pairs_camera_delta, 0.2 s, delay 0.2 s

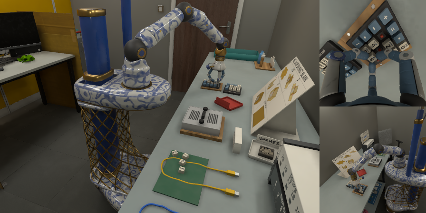R 373 -161 1346, -2 88 48, 1 -48 88, 21, tips 0 -19 132, 15 8 133, -17 8 133. Base. Camera 521, 2 -88 -48

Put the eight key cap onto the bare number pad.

position x=+0 y=+0 z=+0 grip=+5 thumb thumb_x=+0 thumb_y=-3 thumb_z=+0 index index_x=+1 index_y=+1 index_z=+0 middle middle_x=-1 middle_y=+1 middle_z=+0 | base forward=+0 left=+0 turn_left=+0.0
